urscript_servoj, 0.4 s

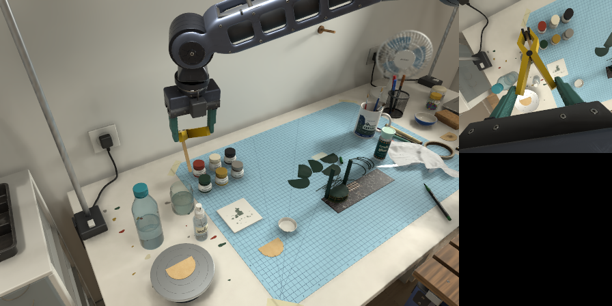R joints -33 46 29 68 -31 68 -107, 764 572 307, 16 -3 -99, -15 -99 0, 76. Camera 188 843 725, 67 -43 -61, -54 -84 0
servoj([-0.5699, 0.7976, 0.5029, 1.1860, -0.5360, 1.1943, -1.8707])
rq_move(79)

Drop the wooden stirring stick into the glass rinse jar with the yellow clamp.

servoj([-0.6122, 0.7924, 0.4882, 1.2489, -0.6389, 1.0853, -1.9123])
rq_move(89)
